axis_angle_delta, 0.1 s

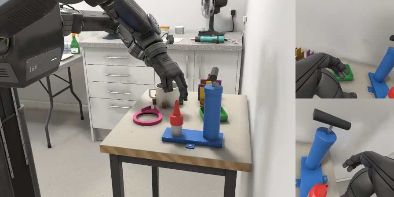R 539 -15 1005, 7 10 -99, 70 -71 -2, 70, tips 13 -2 104, 21 81 106, 5 81 106, -8 35 54, -18 33 48. L 501 183 980, 29 -76 -58, -94 -35 0, 36, tips 12 -15 104, 20 -63 105, 5 -64 105, -8 -34 56, -18 -33 50. Base. Camera 656 -796 1292, -23 91 -36, 97 23 -3

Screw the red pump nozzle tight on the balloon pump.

right position: -0.9 -2.9 0.8; rotation: 0.75 -0.45 0.49 11.4; thumb: 0.0 0.0 0.0; index: 0.0 -0.1 0.0; middle: 0.0 0.0 0.0; ring: 0.0 0.0 0.1; little: 0.0 0.0 0.1
left position: 0.0 -0.1 0.0; rotation: 0.55 0.76 0.33 0.1; gripper: 3.6; thumb: 0.0 0.0 0.0; index: 0.0 0.0 0.0; middle: 0.0 0.0 0.0; ring: 0.0 -0.1 0.0; little: 0.0 0.0 0.0
base: 0.0 0.0 0.0
